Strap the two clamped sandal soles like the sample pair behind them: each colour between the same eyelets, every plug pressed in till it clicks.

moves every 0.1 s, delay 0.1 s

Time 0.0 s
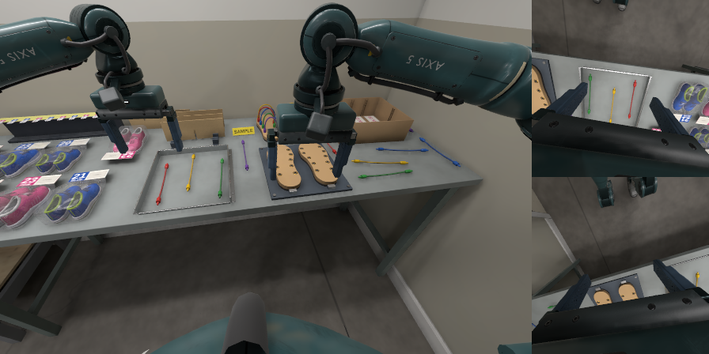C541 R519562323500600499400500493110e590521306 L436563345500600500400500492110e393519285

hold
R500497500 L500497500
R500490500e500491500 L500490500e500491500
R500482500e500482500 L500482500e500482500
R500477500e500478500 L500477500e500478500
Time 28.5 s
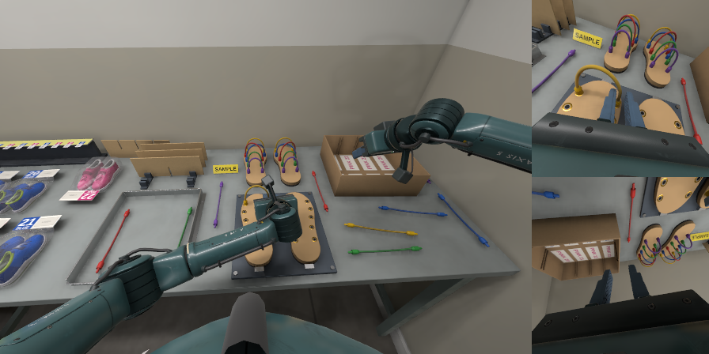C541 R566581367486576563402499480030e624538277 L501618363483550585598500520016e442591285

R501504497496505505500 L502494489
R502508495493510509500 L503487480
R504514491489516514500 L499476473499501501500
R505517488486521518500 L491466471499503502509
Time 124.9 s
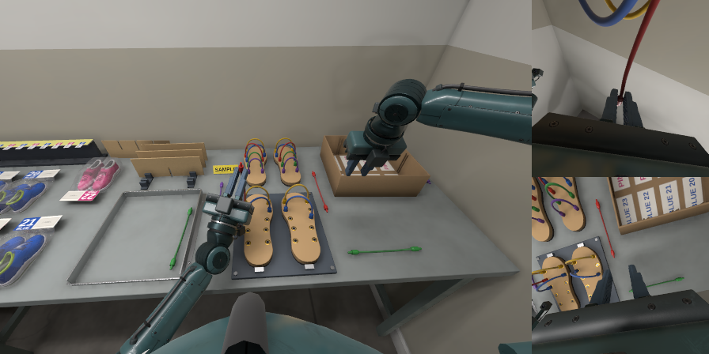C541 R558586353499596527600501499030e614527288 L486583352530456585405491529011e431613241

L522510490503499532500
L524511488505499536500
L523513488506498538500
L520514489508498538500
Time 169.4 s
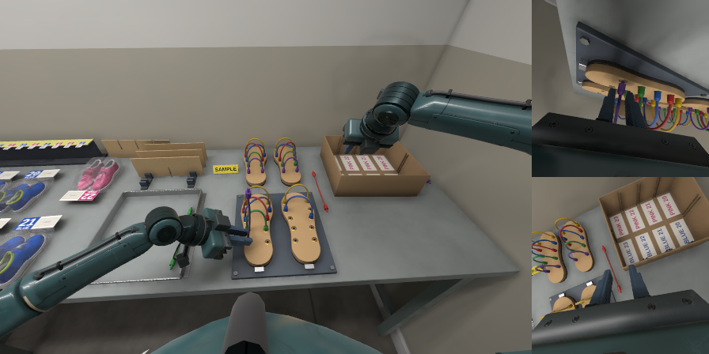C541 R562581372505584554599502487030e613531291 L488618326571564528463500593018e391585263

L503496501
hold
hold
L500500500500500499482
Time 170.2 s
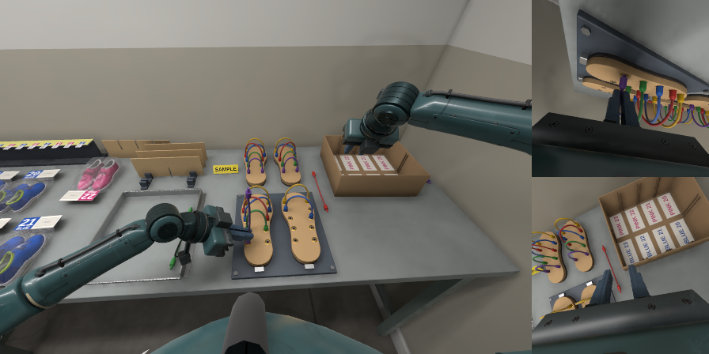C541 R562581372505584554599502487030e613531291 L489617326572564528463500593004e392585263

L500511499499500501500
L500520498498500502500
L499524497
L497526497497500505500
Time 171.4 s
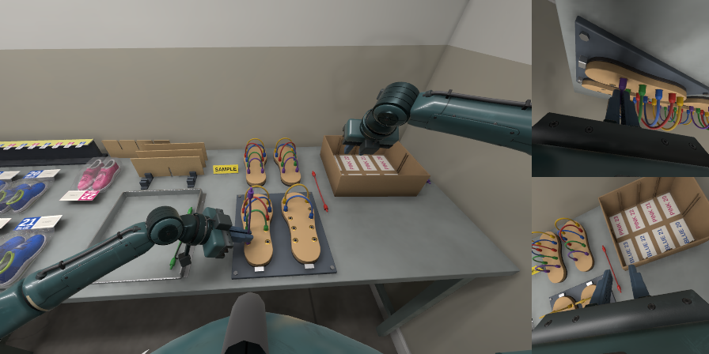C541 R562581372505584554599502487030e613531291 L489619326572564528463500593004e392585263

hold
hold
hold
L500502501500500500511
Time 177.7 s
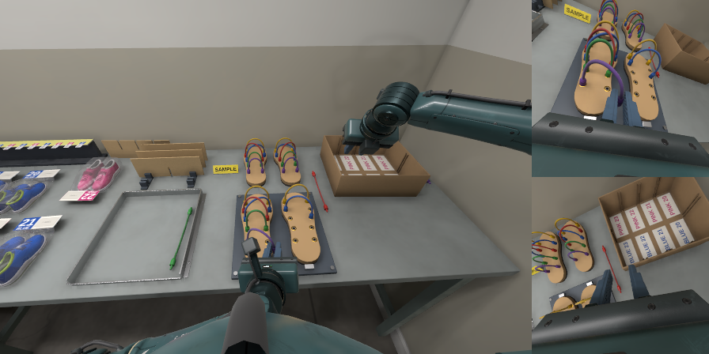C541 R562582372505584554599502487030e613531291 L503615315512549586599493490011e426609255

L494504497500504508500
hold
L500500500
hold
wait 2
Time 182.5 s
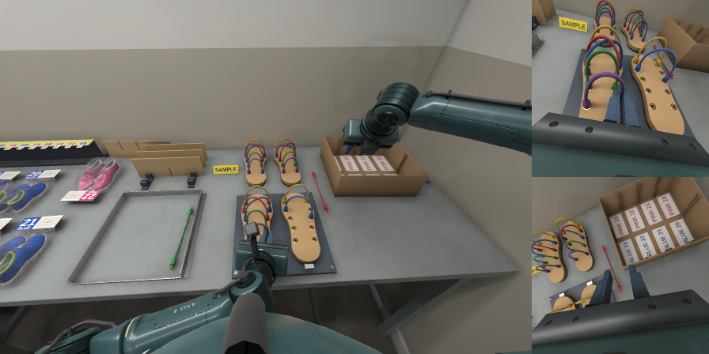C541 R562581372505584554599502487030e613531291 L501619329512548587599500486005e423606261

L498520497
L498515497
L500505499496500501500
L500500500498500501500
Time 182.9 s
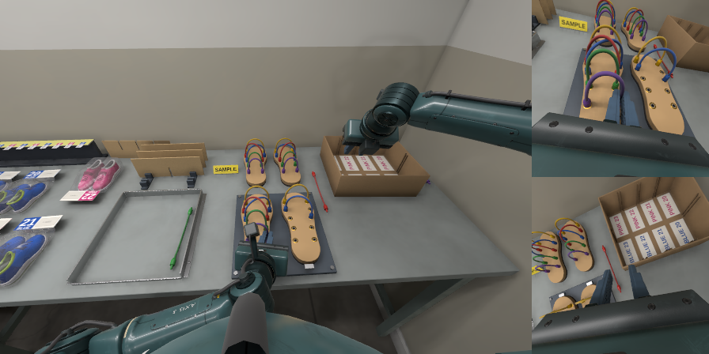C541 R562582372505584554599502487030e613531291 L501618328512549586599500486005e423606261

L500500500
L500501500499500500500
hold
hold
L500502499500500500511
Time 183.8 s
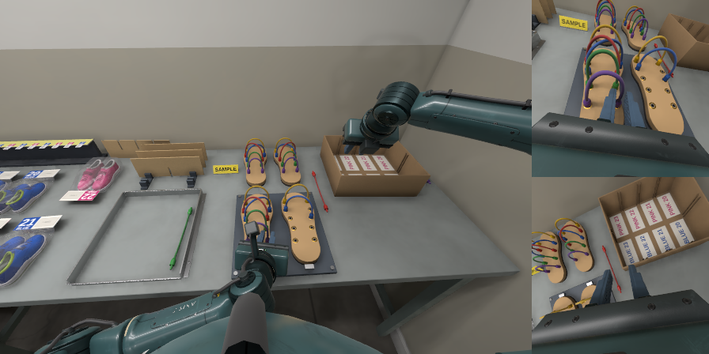C541 R562581372505584554599502487030e613531291 L501618327512550586599500487016e423606261

R504515499504499504500 L498491485
R505527497505497508500 L492482477
R503538493503495512500 L484472475501501499500
R496545488498492515500 L472467485502501497509
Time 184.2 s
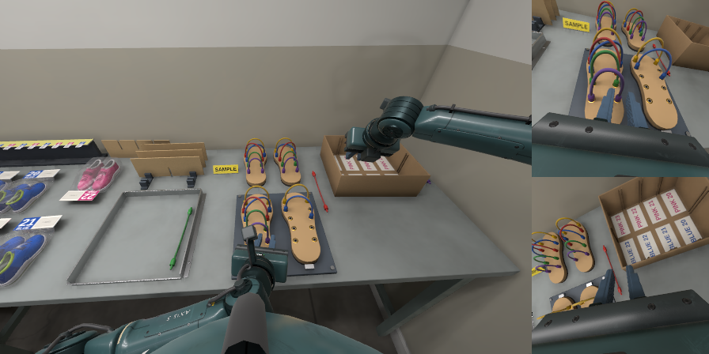C541 R563588371499582558599509489022e616535287 L499614322512550586599500486022e422606259

R486549484492488516500e506513492 L458468503503501496500
R481547484489487515500 L449472516504500496500
R480541487490489512500 L447476522503500496500
R484533490492492507500 L448478526502500496500
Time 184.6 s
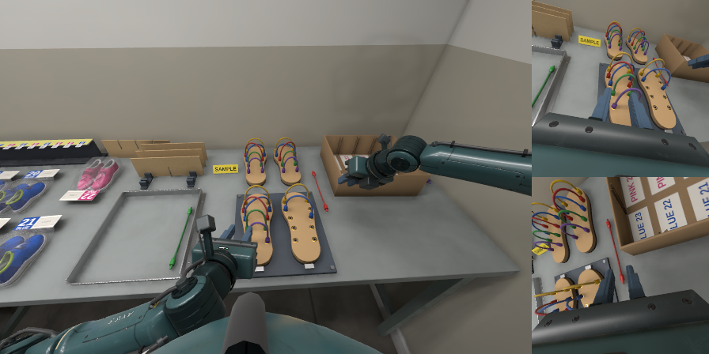C541 R558610365469584545594533503022e619543284 L479599322516545588599495485031e399596256

R489525495496496503500 L448481528500499497500
R495516499498498501500 L448483529499498499500
R498507500 L448485531498497500500
R500501500 L448486532497496500500
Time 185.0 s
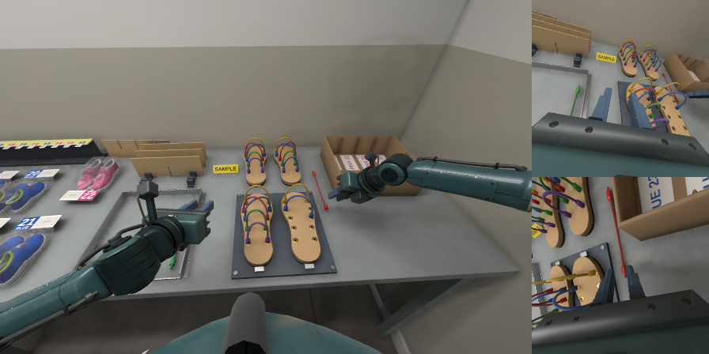C541 R554619363462584538592538507022e617546286 L459591333516545588599491486031e384582253

L449487533496495501500
L450488534495495502500
L450489535493495502500
L452490534492495502500
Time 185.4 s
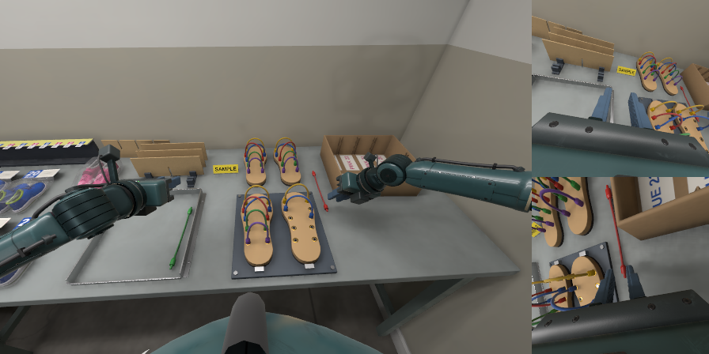C541 R554620363462584538592538507022e617546286 L436585348510550586599492494031e375568251

L456491532493495503500
L464494527494496503500
L474497520495497502500
L485498512
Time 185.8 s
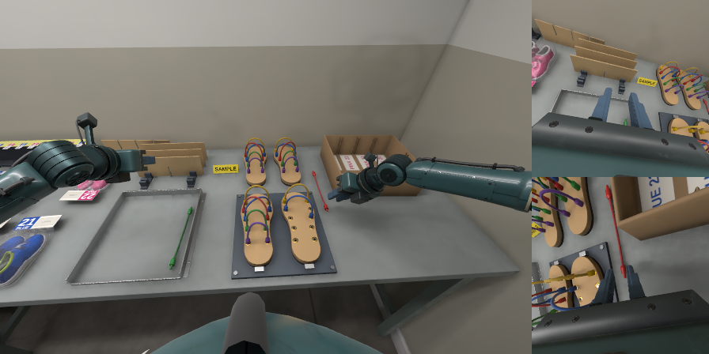C541 R554620363463584538592538507022e617546286 L415581362501560580600495502031e374561257

L494499504
hold
hold
hold
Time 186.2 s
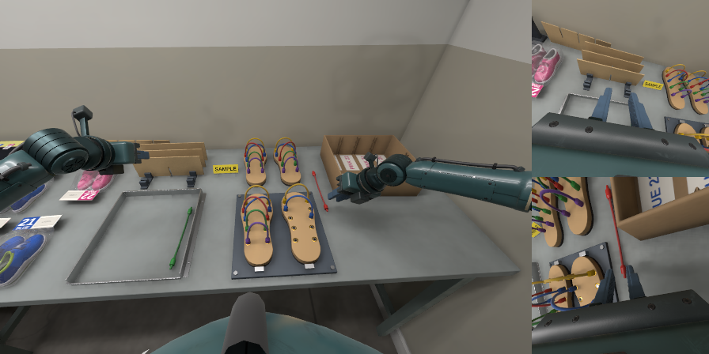C541 R554620363462584538592538507022e617546286 L413581364500561579600496503031e374561258

hold
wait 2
R497511501500502500500
R494522503500503500500
R492525503500503500500
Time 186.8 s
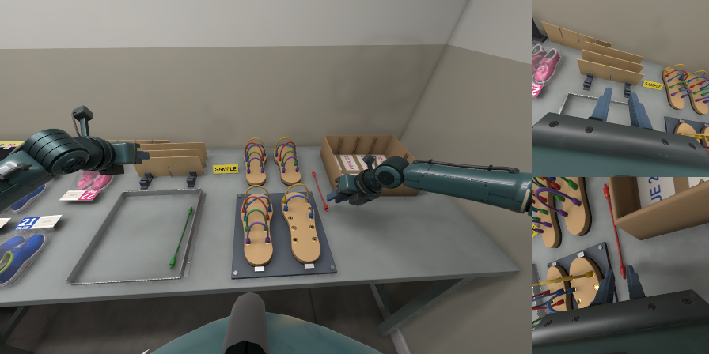C541 R552624363463585539592538505022e615548288 L413581364500561579600496503031e374561258

R494522503500503500500
R495515503
R497508503501501500500
R497509503500500500478
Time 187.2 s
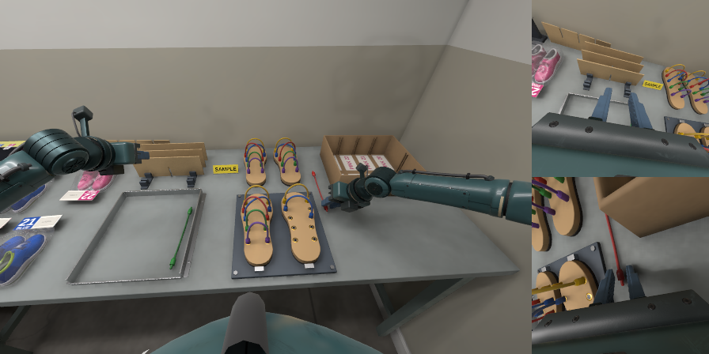C541 R551630365465584540593538502022e613551290 L413581365500561579600496503031e374561258

hold
hold
hold
hold
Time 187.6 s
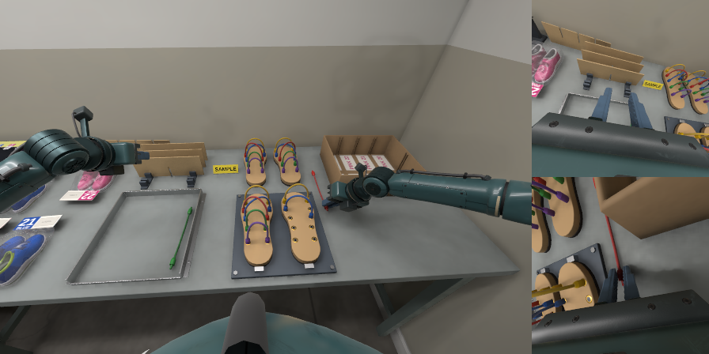C541 R551630365465585540593537502012e612551291 L413581364500561579600496503031e374561258

hold
hold
hold
R497504490
R496502478
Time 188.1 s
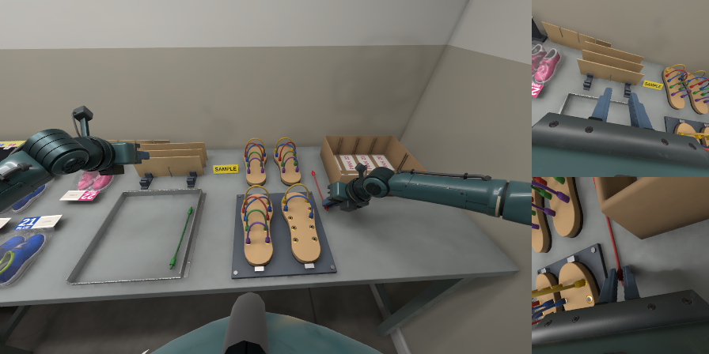C541 R550630365465584541593538502012e613551290 L413581364500561579600496503031e374561258

R497500465499500497500e512492488
R499498455499499493500e514493484
R501496448499498489500e515495482 Le502503501
R505496446499498486500
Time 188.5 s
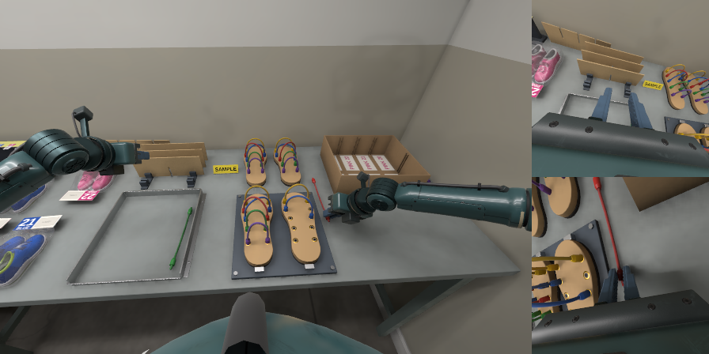C541 R549630351469586540594533503012e617550285 L413581364500561579600496503031e374561257

R510497451500498484500
R513498458501499483500
R514501471501499485500
R513503484501499489500
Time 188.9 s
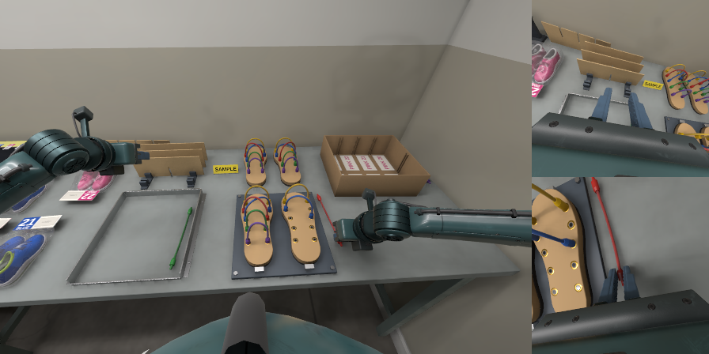C541 R554628328491591541600508505012e622549278 L413581364500561579600496503031e375562258

R508503493500500494500
R503501498500500498500
hold
hold
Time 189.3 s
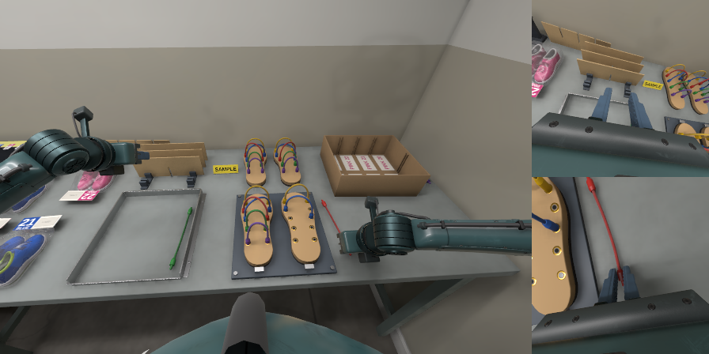C541 R557629325498591541600500506012e622549278 L413581364500561579600496503031e375562257

R500500500500500500510
R500500500500500500504
hold
hold
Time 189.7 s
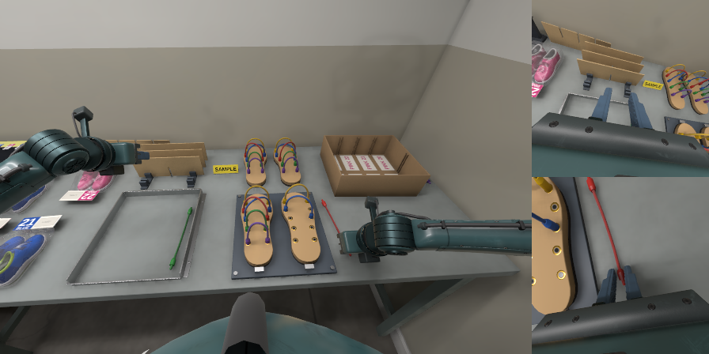C541 R557629325498591541600500506016e622549278 L413581364500561579600496503031e375562257

R500495504500500501505
R501485510500499501500
R501480523502494505513
R501481540505488512500
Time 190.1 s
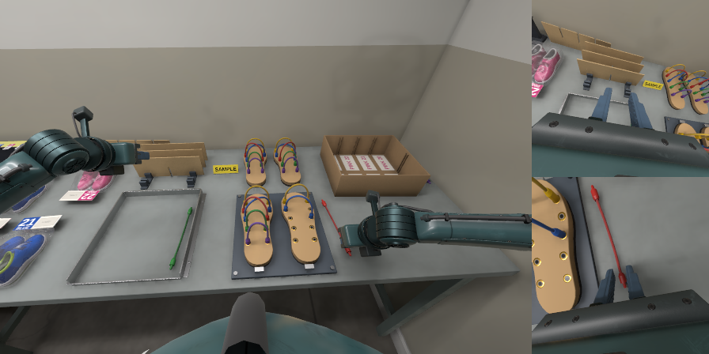C541 R557624330493591542599503510030e623546277 L413581364500561579600496503031e375562257

R500485552511491510500
R497491554517501501500
R494500544516508494500
R494505529512511493500e480511526
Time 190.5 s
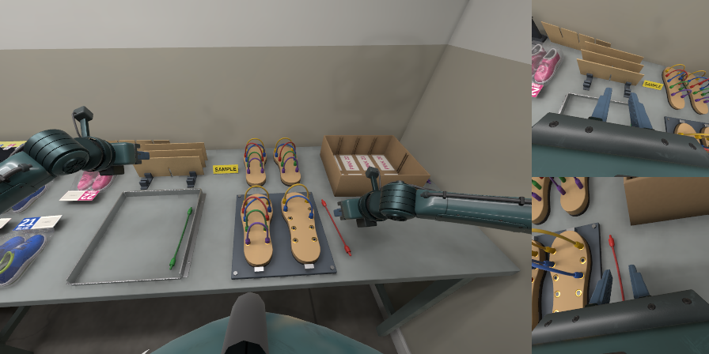C541 R556620352488580558599505514030e620548281 L413581364500561579600496503031e375562257

R496506515507509495500e485508518
hold
R500502501
hold
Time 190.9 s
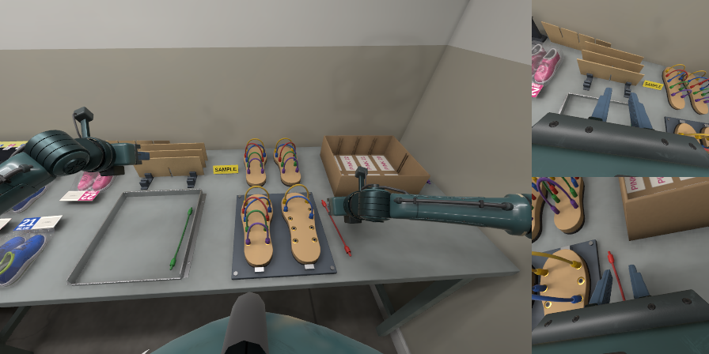C541 R555622356496577564600500506030e616550286 L413581364500561579600496503031e375562257

hold
hold
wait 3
R497502507500499500500
R494504515500497500500
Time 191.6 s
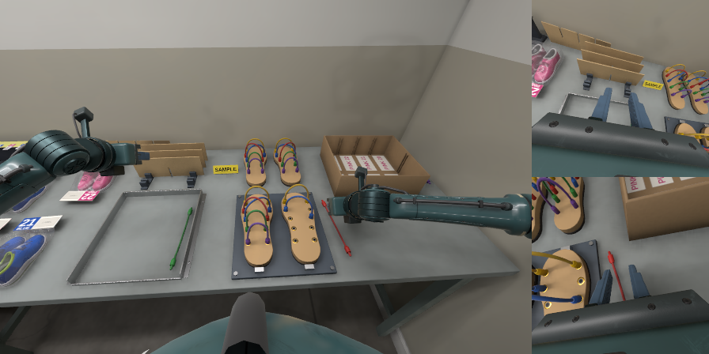C541 R554623357496577564600500507030e615551287 L413581364500561579600496503031e375562257

R491510520500493500500
R488515521500490500500
R490518516500492500500
R494517510500495500491
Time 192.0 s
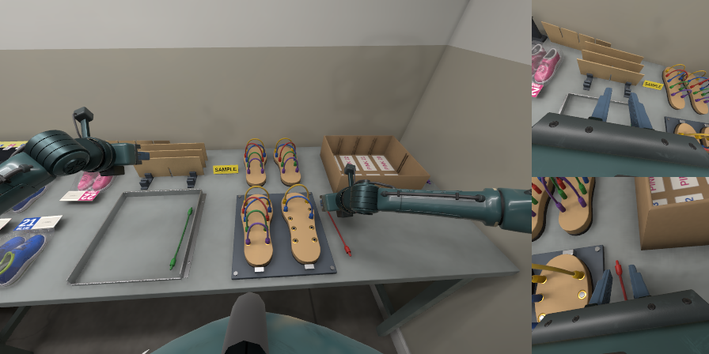C541 R550627365489577563599500517030e612552290 L413581364500561579600496503031e375562257

R497512505
R499508502
hold
hold
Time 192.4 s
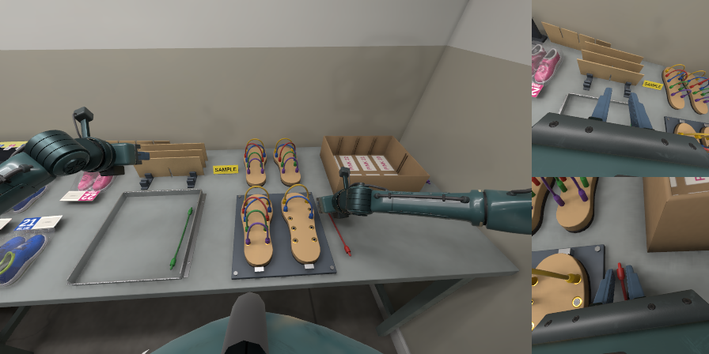C541 R549632367487577563598500520021e609555293 L413581364500561579600496503031e375562258

R500504500500500500479
hold
hold
hold
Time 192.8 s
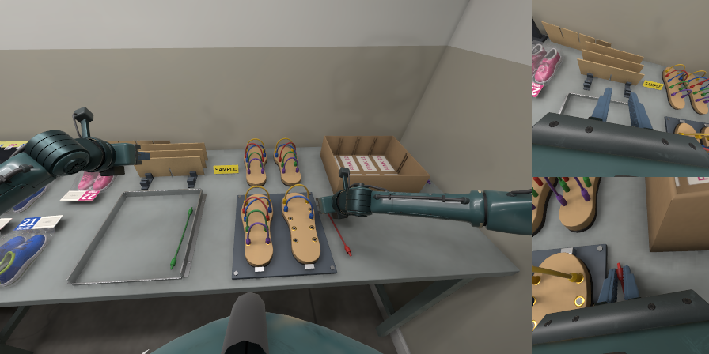C541 R548631367486576563598500521012e609555293 L413581364500561579600496503031e375562258

hold
hold
R503491500
R503475500
R499455501
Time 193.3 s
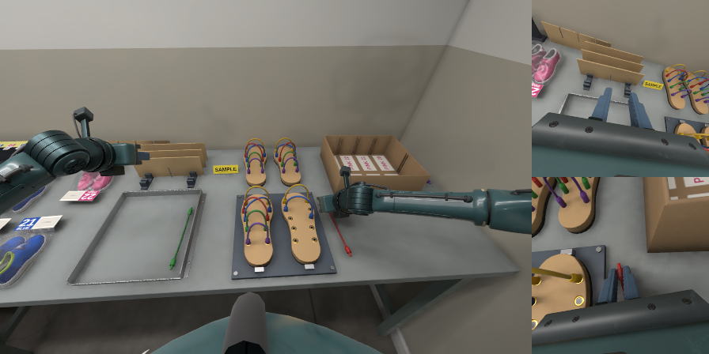C541 R549629367487577563598500520012e609554292 L413582364500561579600496503031e375562257

R498444500499501501500
R496440499494505504500 L500500500
R495443497488511508500
R494456496481517513500
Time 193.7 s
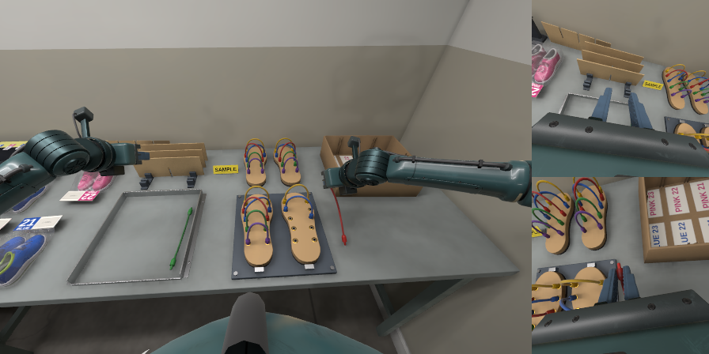C541 R548601366487581557599507511012e613540291 L413581364500561579600496503031e375562257

R493471496475522518500
R493483496473524520500
R493490495473524521500
R493495494473525523500e494501506 Le500501500
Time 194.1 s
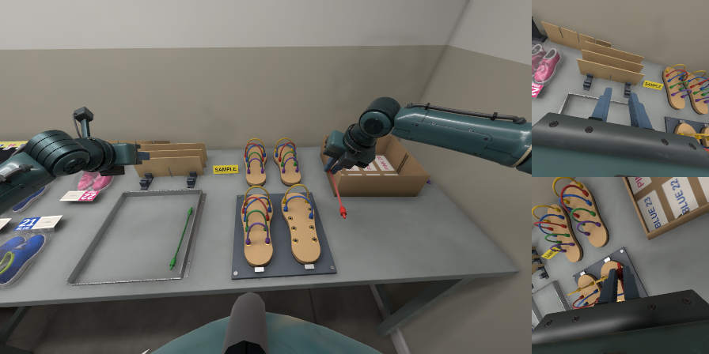C541 R545592364477593529590532469012e609537295 L413581364500561579600496503031e375562257

R493498494474525523500
R493500494475525523500
R493504493476525524500
R494507492477526524500
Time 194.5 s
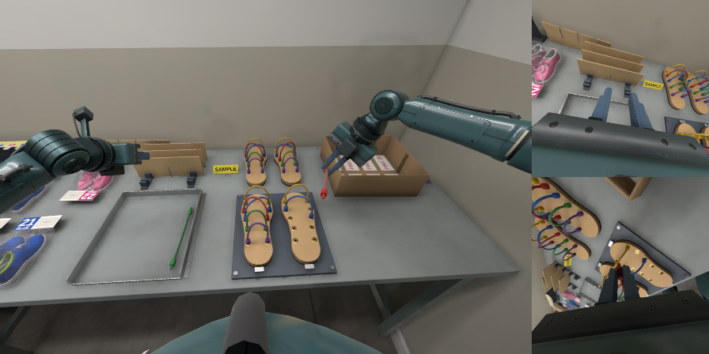C541 R542592362451587507556537426012e609541295 L413581364500561579600496503031e375562257

R493511491478527523500
R492516490479529521500e513515485
R491522490480530519500e513513484
R491531489481529515500
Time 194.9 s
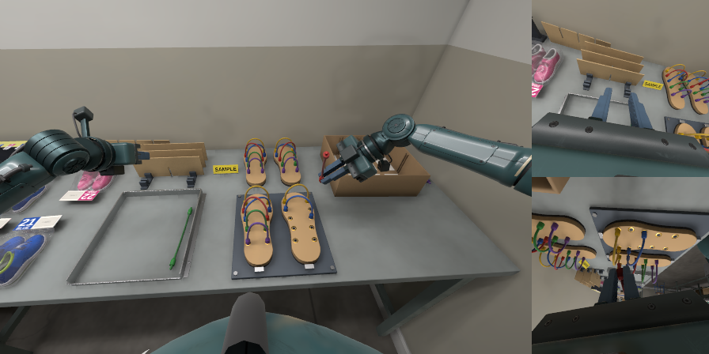C541 R538599358428569509507519402012e614548289 L413581364500561579600496503031e375562257

R491538489482526510500
R493535494488517505500
R496527500495508502500
R498515501
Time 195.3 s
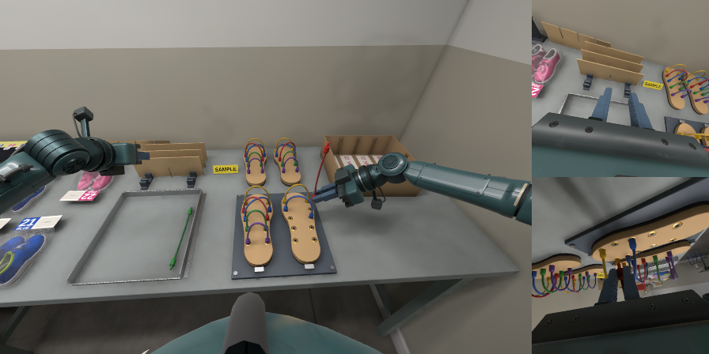C541 R535612355425564516479500402012e615553286 L413581364500561579600496503031e375562257

hold
R500500500
hold
hold
